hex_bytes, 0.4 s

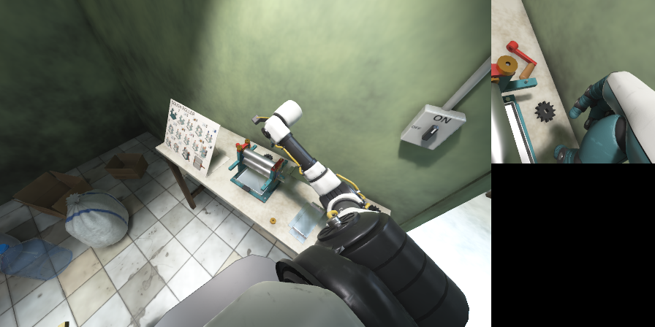R 117 482 584, 0 100 0, -6 0 100, 22, tips 15 21 124, 15 72 125, 7 44 74, -10 40 66, -22 40 59. Base. Head -34 47. Camera 720, 0 74 68, 100 0 0

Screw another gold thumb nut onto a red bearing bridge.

7F67D77EB7FA806800C538008008008008008008008008008008008008008008006518A2637800800
